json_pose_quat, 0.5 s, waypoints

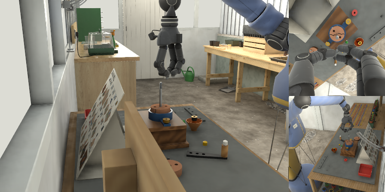R 764 -63 275, 0 1 -100, -85 -53 0, 1, tips 0 -14 158, 15 11 161, -15 8 159. Base. Camera 1203 888 487, -33 -91 -27, -94 34 -1
{"arm": {"position": [0.764, -0.063, 0.275], "rotation": [0.003, -0.874, 0.486, 0.002], "gripper": 0.001, "thumb": [0.000, -0.014, 0.158], "index": [0.015, 0.011, 0.161], "middle": [-0.015, 0.008, 0.159]}, "base": [0.000, 0.000, 0.000]}

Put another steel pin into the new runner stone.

{"arm": {"position": [0.797, 0.050, 0.225], "rotation": [-0.001, -0.878, 0.479, 0.003], "gripper": 0.000, "thumb": [0.000, -0.012, 0.158], "index": [0.015, 0.007, 0.159]}, "base": [0.000, 0.000, -0.001]}
